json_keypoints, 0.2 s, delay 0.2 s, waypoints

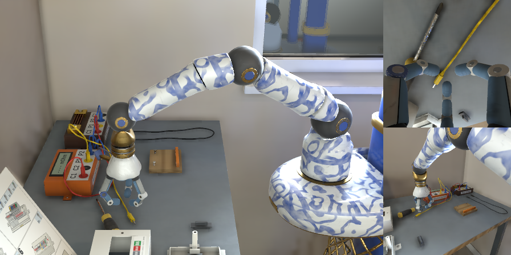R 641 8 31, 0 0 -100, -98 -20 0, 30, tips 0 -23 133, 20 12 132, -20 11 133. Base. Camera 757 1198 833, -22 -87 -44, -97 24 1
{"arm": {"points": [640.2, 8.5, 151.4, 665.3, 13.1, 31.5, 616.2, 3.2, 31.3], "thumb": [0.0, -22.8, 132.6], "index": [20.0, 11.7, 132.5], "middle": [-20.2, 11.3, 132.9]}, "base": [0.0, 0.0, 0.000]}

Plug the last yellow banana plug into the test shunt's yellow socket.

{"arm": {"points": [632.7, 13.9, 125.5, 658.0, 18.5, 5.7, 608.6, 8.5, 5.4], "thumb": [0.0, -22.7, 132.6], "index": [20.1, 11.7, 132.4], "middle": [-20.6, 11.7, 132.5]}, "base": [0.0, 0.1, 0.000]}
